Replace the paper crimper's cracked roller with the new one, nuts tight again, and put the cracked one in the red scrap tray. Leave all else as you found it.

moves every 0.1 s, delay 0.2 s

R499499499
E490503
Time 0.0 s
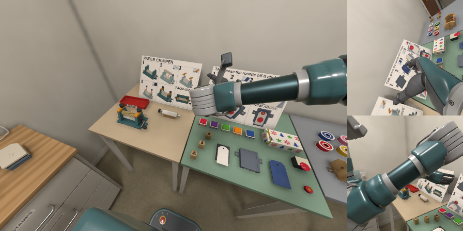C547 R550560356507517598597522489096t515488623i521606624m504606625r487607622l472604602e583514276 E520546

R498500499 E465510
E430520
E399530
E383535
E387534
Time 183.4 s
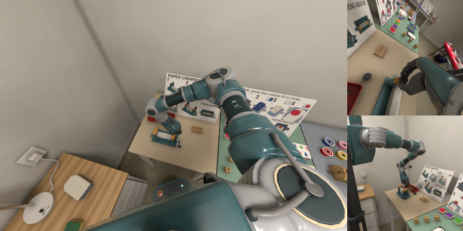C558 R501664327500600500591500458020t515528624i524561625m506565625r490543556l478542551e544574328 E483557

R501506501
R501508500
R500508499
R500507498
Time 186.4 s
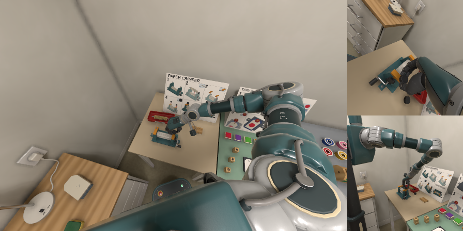C558 R501669327501600500400501499019t515529624i524561625m506565625r490543556l478542551e589575311 E483557

R498501497501529500500
R498501498500535499500
R498501498500542500500
R498500499500548500500t503513496m500492497
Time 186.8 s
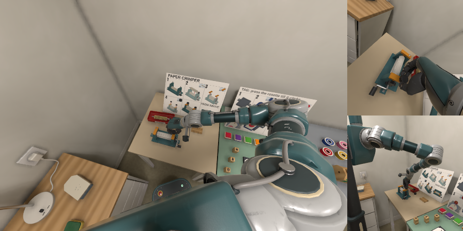C558 R500669327500600500407500537019t514529624i524561625m506566625r490543556l478542551e595585301 E483557

R498500499501553500500
R498500499501556500500e473544486
R498500499501558499500
R498500500500557499500
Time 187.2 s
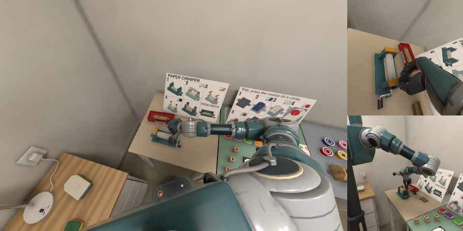C558 R500669327500600500447500585019t515529624i524561625m506565625r490543556l478542551e593600291 E483557

R499500500500557499500e450540490
R499500499500547499500t501508498i499496499m500496499
R499500498500527499500t500501500i500499500m500499500
R499500498t500499500i500501500m500501500
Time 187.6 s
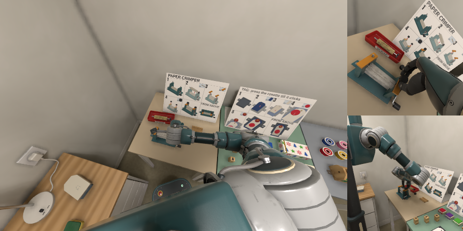C558 R500669328499600501523500597019t516529624i524561625m506565625r490543556l478542551e577617287 E483557

R499500498499502499500t501499500i500502500m500502500
Rt501499500i500503500m500502500
R499500498500500500500t500498500i500503500m500503500
Rt500495500i500509500m500505500r500499502l500499501
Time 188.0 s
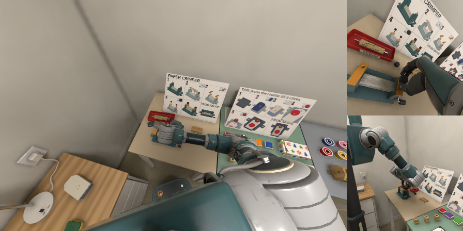C558 R501669328500600501546499589022t515527624i524562625m506566625r490543556l478542551e570621286 E483557

Rt500496500i500507500r500498506l501497503
Rm500502500r500499504l501498506
R498499499500498500500t500499500r500497504l501499504
R498499499500481500500i499500500r500498504
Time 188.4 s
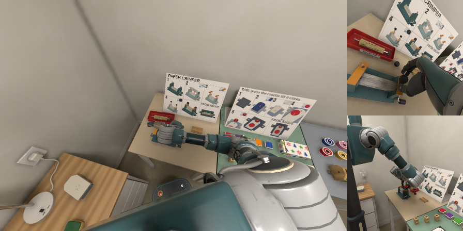C558 R500669328500600500546500589033t515523624i524570625m506571625r490542558l478541552e570622286 E483557

R499499498500461500500l500500502e537474509
R501500498500448499500
R501500497500445500500r500500502l500500502
R500499497500445500500r500501502e542455511
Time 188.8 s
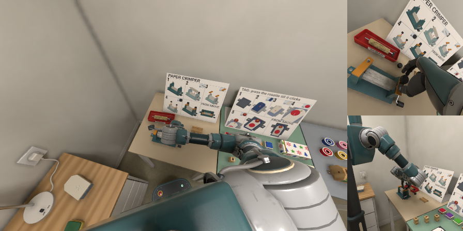C558 R500669328500600500523500597034t515522624i524571625m506572625r490539564l478540557e577617287 E483557

R501498497500445500500
R501498498499446500500l501500501
R501498498499448501500
R501498499499454501500
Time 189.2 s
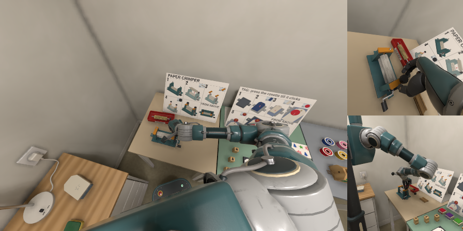C558 R500669327501600501459500591034t515522624i523571625m506572625r490540566l478540559e592601292 E483557

R501498500500461501500e499464525
R500498500500465501500
R500498501500467501500e487464530
R500498501500470500500
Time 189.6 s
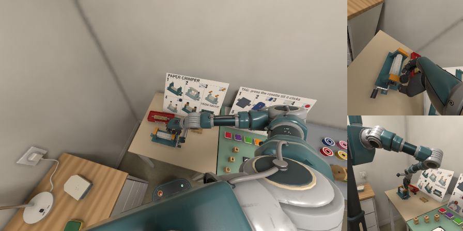C558 R500669327501600500408501539034t515522624i523571625m506572625r490540566l479540559e595586300 E483557

R500499501500472500500
R499499499499472500500e490503507
R499499498499466500500e490517501
R499499497500456500500
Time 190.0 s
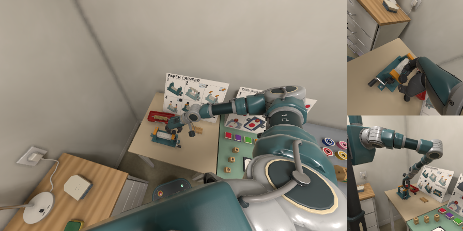C558 R501669327501600501400501497034t515522624i523571625m506572625r490540566l479540559e590576310 E483557

R499499498500448500500
R498499499500445500500
R498500499500445499500e458506522
R499500499500445499500
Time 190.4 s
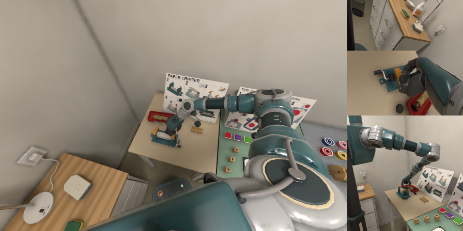C558 R500669327500600501417500444034t515522624i523571625m506572625r490540566l479540559e583582312 E483557

R500499500500445499500
R500499499500445499500e455498517
R500500499501445499500
R500500500501445499500
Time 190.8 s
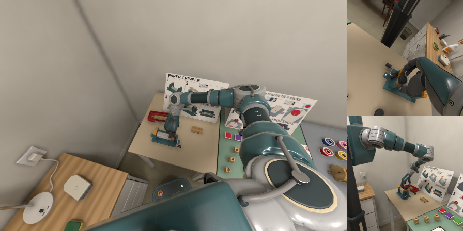C558 R500668327499600500479500402034t515522624i523571625m506572625r490540566l479540559e567584320 E483557

R500500500501445498500t500505500i500495500m500495500e464493509
R500499500501445498500
R500500500501456499500t500505500i500495500m500495500
Rt499499500i500495500m500495500
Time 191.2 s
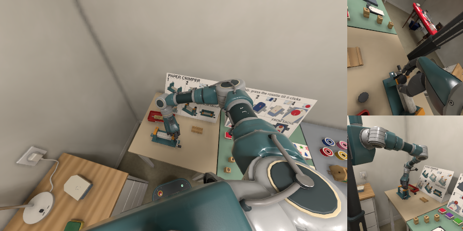C558 R501668326499600499551500414032t515523624i523570625m506570625r490540566l479540559e552582325 E483557

R500500500501496499500i500495500m500495500
R500499500501505499500i500494500m500495500
R499499499501516500500i500500499m500495500
R499500499501534500500t500505499i500498499m500499499e515503497
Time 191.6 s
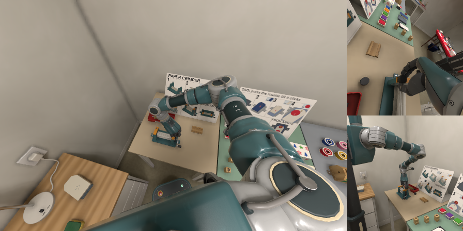C558 R501669327500600500579500439024t515524625i523564626m506564625r490540566l479540559e547580326 E483557

R499500499501548500500t501511498i499495499m500497498r500500498l500500498
R499500500500554500500t502516496i499492498m500494497r500500497
R500500499500554501500r500500497l500500497e536505490
R500499499500553501500i499491497m499491497r500500497
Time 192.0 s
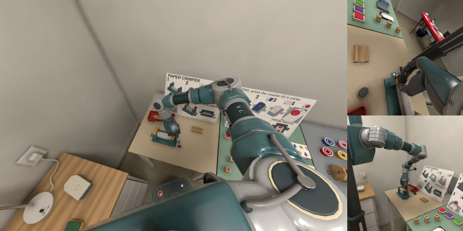C558 R501669327500600500549500413022t514526624i524563626m506563625r490540566l479540559e552582325 E483557

R500499499501553501500r500500497l501501498
R500499499501554500500r500500497l501501498e544500483
R500499499501554500500r500500497l500501498
R500499499500554501500e542494480
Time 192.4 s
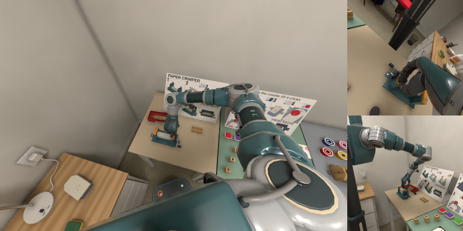C558 R501669327500600500477500403020t514527624i524562625m506562625r490540562l479540556e567584320 E483557

R500499499501552501500r500501497l500500498
R501499499501549501500
R501500499501546500500t503513497l500501498
R501500499501540500500
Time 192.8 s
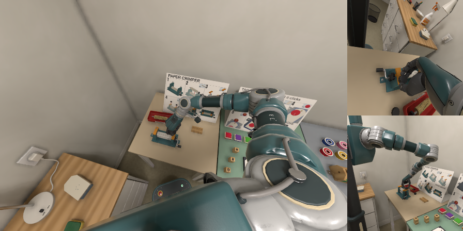C558 R500669327501600500417500444020t514527624i524562625m506563626r490540559l478541553e583582312 E483557

R501499498501534500500r500501499
R500499498501531501500e515507484
R500500497501532500500e517524473
R500500497501534500500i498491497r499501499e515534466
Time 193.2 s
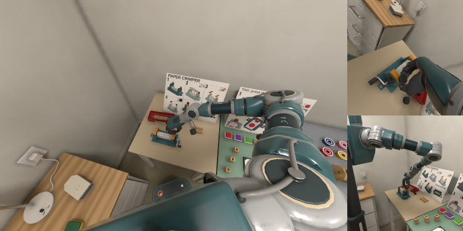C558 R501669327501600500400501498020t515528624i525562625m506563626r490541557l478542551e591579308 E483557

R500499497501536500500
R500500497501541499500
R500500498501547499500
R500499498501551500500
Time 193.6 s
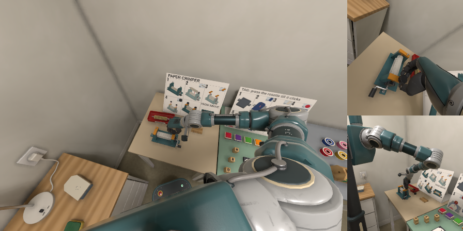C558 R500669327500600500407500538020t515528624i524562625m506563626r490542556l478542551e596590296 E483557

R500499498501553500500
R500499498501554499500e468544484
R499499498501555499500
R499499498501554499500
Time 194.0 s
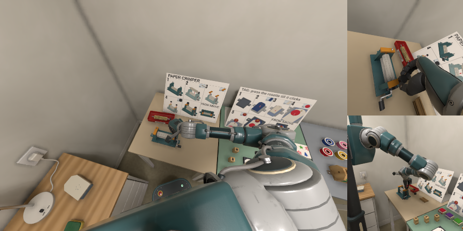C558 R501669328499600499457500590020t516528624i524562625m506563626r490542556l478542551e592606286 E483557

R499499497501552499500t500512497m500493497r500501500e449537488
R499499497500538498500t500505499i499496499m500497499
R499499497500520498500t500499500i500501500m500501500r500499500
Ri500501500r500499500
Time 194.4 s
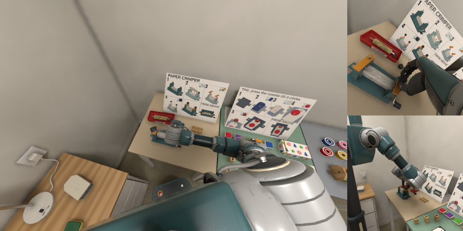C558 R501669328499600500530500595020t516527624i524562625m506562626r490543556l478542551e575622281 E483557

Rt501499500i500502500m500501500
R499499498t500498500i500502500m500502500
Rt500496500i500503500m500503500
Rt500495500i499507499m500507499r500500503l501498502
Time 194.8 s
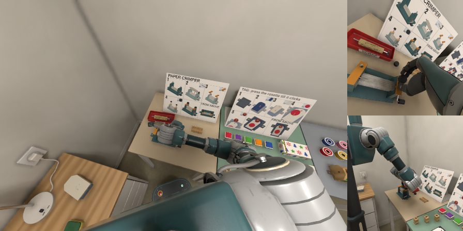C558 R501669327500600500546500589024t516526624i525565626m506565626r490542556l478542551e569625280 E483557

Rt500498500r500499504l500499503
Rt499500500i499503500m500503500r500499507l500498505
R499499499500485500500l500499504
R499499499500464500500r500499505
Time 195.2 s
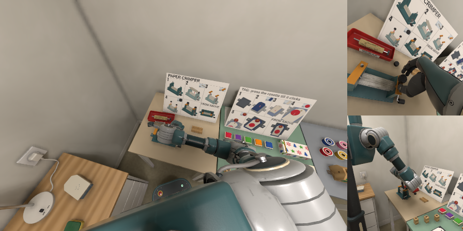C558 R501669327500600500546500589034t516522624i524571625m506571625r490541559l478541553e569625280 E483557

R501499499500449500500r500500502l501500502e551463513
R501500499500445500500r500500502
R500499499500445500500l500500502
R499499498500444501500e537452517
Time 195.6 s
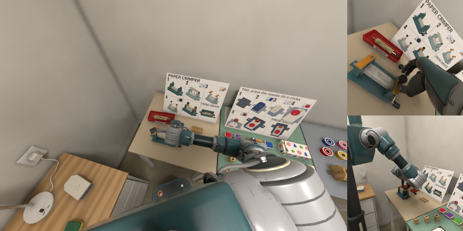C558 R501669328501600500517500599034t515522624i523571625m506571626r490540565l478540557e581618283 E483557

R499498498500445501500l500500501
R500499499499447501500
R500499499499453501500
R500498500500460501500
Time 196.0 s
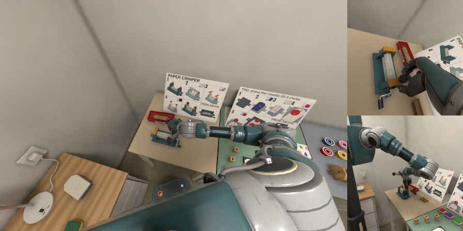C558 R500669327501600501437500577034t515523624i523571625m506571626r490540566l478539559e594600290 E483557

R499499500500464501500e495468527
R500499500500466500500
R500499501500467500500
R500499500500468500500
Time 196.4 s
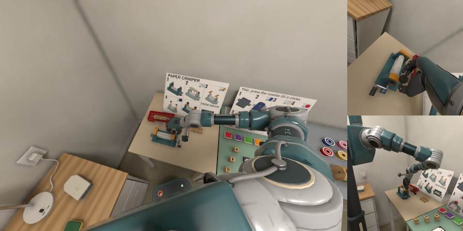C558 R500669327501600500406501535034t515523624i523571625m506571626r490540566l478539559e595587299 E483557

R499499499500467500500
R499499498500460500500
R498499498499452500500
R498499499499446500500e465508521
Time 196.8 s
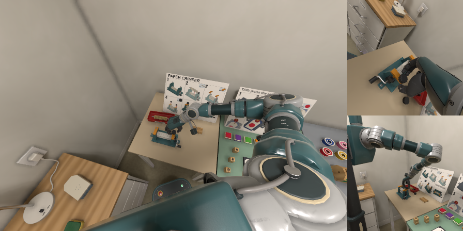C558 R501669327501600501401501484034t515523624i523571625m506571626r490540566l478539559e590582307 E483557

R498499499499444500500
R499499499500444500500
R500499498500445499500e455502521
R500499499500445499500
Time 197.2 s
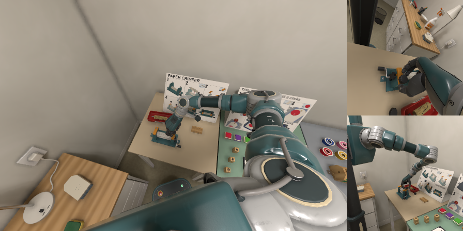C558 R500669327500600500428500430034t515523624i523571625m506571626r490540566l478539559e578585314 E483557

R500499499500444499500
R500500499501444499500e458496514
R500500499501444498500t500501500i500498500m500497500
R499500500501444498500t500505500i500495500m500494500
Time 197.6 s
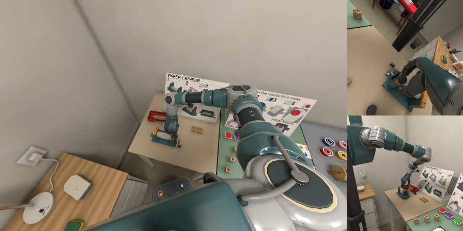C558 R500668327499600500496500400034t515523624i523571625m506571626r490540566l478539559e561585321 E483557

R499500499501446499500i500495500m500494500e471492507
R500499500501463499500t500504500i500495500m500494500
Rt500499500i500495500m500494500
R500500499501500499500t499500500i500499500m500499499
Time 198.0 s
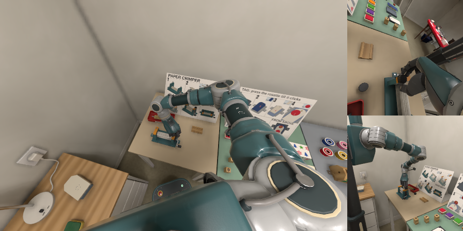C558 R501669327499600500573500432026t515526624i523567626m506566626r490540566l478539559e549583325 E483557

R500500499501507500500t500506498i500498499m500498498r500500499
R499500499500522500500t501513497i500496499m500496498r500500497l501500498
R500500499500539500500t502516496i499494498m500493497
R500500499500551500500r500500497l501501497
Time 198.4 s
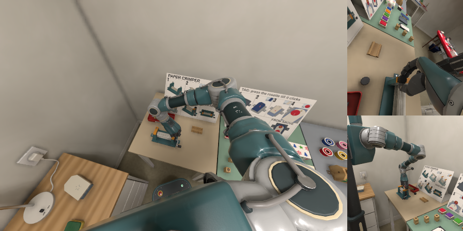C558 R501669327500600501580500440023t515526624i524565626m506564625r490540566l478539559e547582325 E483557

R501500498500554500500i499493498m500493498r500500497e531506492
R500499498500555501500r500500497l501500498
R500499499501555501500r500500497l500500498
R500499498501555500500t504514496l500500498e543501484
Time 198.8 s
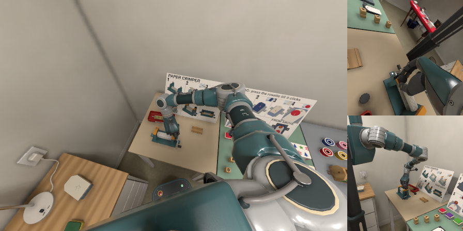C558 R501669327500600500530500405020t514528624i524564625m506562625r490540562l479540556e556585322 E483557

R500499498500555500500r500501497l500500498
R500500498500554501500
R501500498500554501500r500501498l500501498e543495478
R501499498501554501500
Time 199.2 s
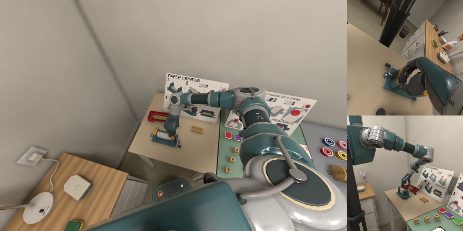C558 R500669327501600501465501406020t514528624i524563625m506563625r490540559l479540554e572586317 E483557

R501500498501553500500
R501500497501548500500i498493498m500493497r500501499l500501499
R500500497500541501500
R500500497500535501500e516504484
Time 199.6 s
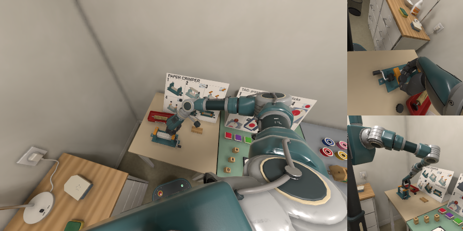C558 R500669327501600500407501463020t515529624i524564625m506563626r490541557l478541552e587583309 E483557

R499500496500534501500e516517476
R499499496501536500500e515529468
R499499496501537500500e510532467
R499500496501541500500
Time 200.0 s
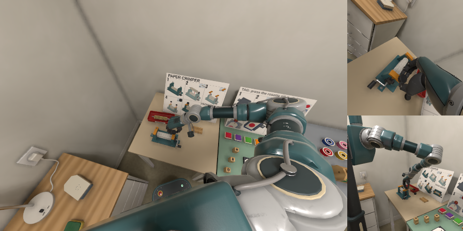C558 R501669327500600500401500515020t515528624i524564625m506563625r490542556l478542551e594584302 E483557

R499499497501547500500
R498499497501552500500
R498499498501554500500e478544476
R498499498501554500500
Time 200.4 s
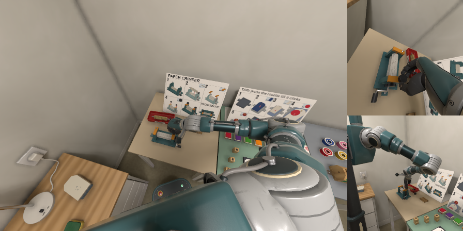C558 R501669327500600500425500566020t515529624i524565625m506563625r490542556l478542551e596598289 E483557

R498499498501555500500
R498499498501555500500e453542484
R498499498501554500500
R498499498500543499500t501507499i499496499m500496499
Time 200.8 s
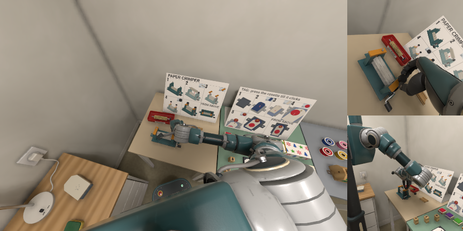C558 R501669328500600500480500598020t516529624i524565625m506563625r490542556l478542551e584616280 E483557

R498498498500524499500t500501500i500501500m500500501
Rt500499500m500501500
R499499499t501499500i500501500m500501499
Rt501498500i500502500m500502499
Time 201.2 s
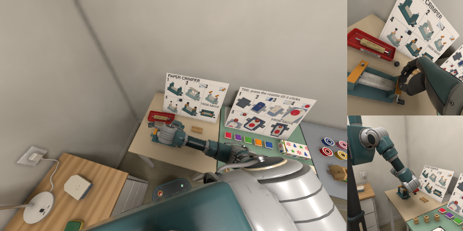C558 R501669327500600500545500589022t515528624i524565626m506564626r490542556l478542551e569627276 E483557

Rt501497500i500503500m500503500
Rt500495500i500504500m500507500r500500503l501498502
Rt499497500m500505500r500499504l500499503
R499499499500497500500r500497504l500498506
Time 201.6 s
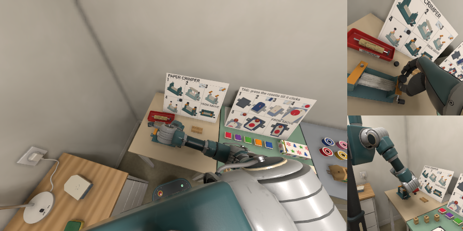C558 R501669327500600500546500589027t516525624i524568626m506566625r490542556l478542551e568627276 E483557

R499499499500479500500r500499505l500499504
R500500499500460500500r500500504e544473512
R501500498500448500500r500501503l501500502
R501499498500445500500r500500502
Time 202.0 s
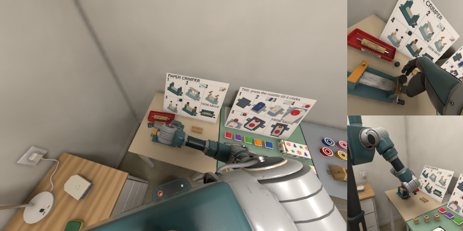C558 R501669328500600500537500593034t515522624i524571626m506571625r490540562l478540556e571626277 E483557

R499499498500444500500r500500502l500500502
R499499499500444500500e536451522
R499499499499446501500
R500499499499449501500
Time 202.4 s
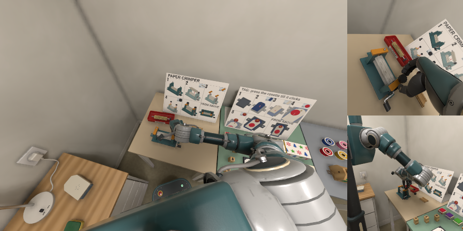C558 R500669327501600500465500594034t515522624i524571626m506571625r491540565l479540559e589610283 E483557

R500499499499455501500
R500499500500461501500
R500499500500464501500e495469528
R500499500500465501500
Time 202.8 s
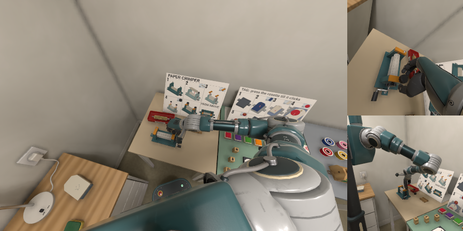C558 R500669327501600500412501548034t515522624i524571626m506571625r490541566l478540559e596594293 E483557

R500499501500466500500
R499499499500466500500
R498499498499462500500
R499499498499456500500
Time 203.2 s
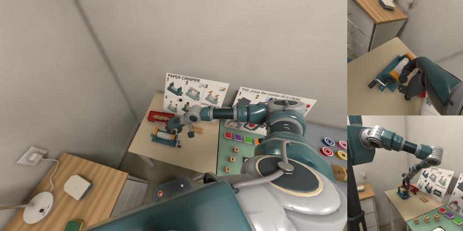C558 R500669327500600501400500507034t515522624i524571626m506571625r490541566l478540559e593584303 E483557

R498498499499450500500
R499499499500446500500
R499499499500445500500e459505523
R499500499500445499500
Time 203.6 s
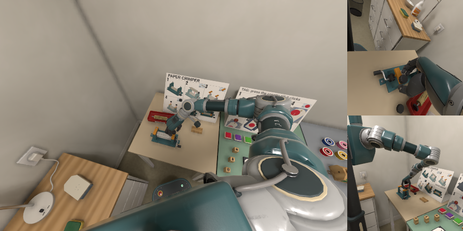C558 R500669327500600500416500446034t515522624i524571626m506571625r490541566l478540559e584586309 E483557

R499499499500445499500
R500500499500444499500e455498518
R500500499501444499500
R500500499501445498500e459491515
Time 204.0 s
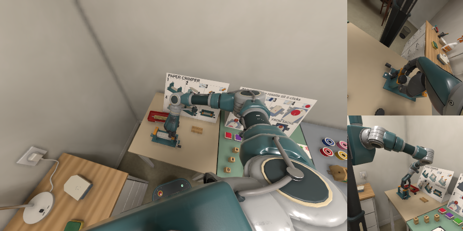C558 R500668327499600500476500403034t515522624i524571626m506571625r490541566l478540559e568588317 E483557

R500500499501445498500t500504500i500495500m500495500
R500499500501445498500i500494500e467488511
R500499500501453499500t500504500i500494500m500495500
R499499499501473499500t500504500i500494500m500495500
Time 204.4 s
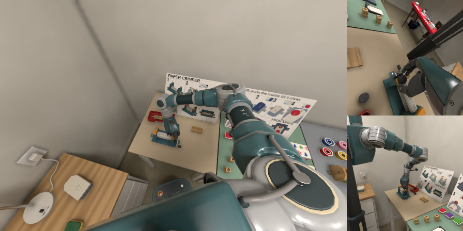C558 R501669327499600500541500409034t515522624i524571626m506571625r490541566l478540559e553585323 E483557

R500500499500493499500t500504500i500494500m500495500
R500500499500504500500t500499500i500499499m500495500
R499500499500513500500t500503499i499496499m500499499
R499500499501530500500t501509498i499494498m500497498r500500499l501500499
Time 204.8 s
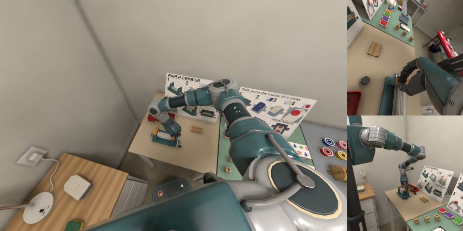C558 R501669327500600500581500441023t515526625i524564626m506564626r490541566l478540559e547583325 E483557

R499500499501546500500t501515497i499492498m500494497r500500497l501500497
R500500499500554500500t502515496i498491497m500493497e529506492
R500500499500554500500m500492497r499500497l501500498
R500499499500554501500r499500497l500500498
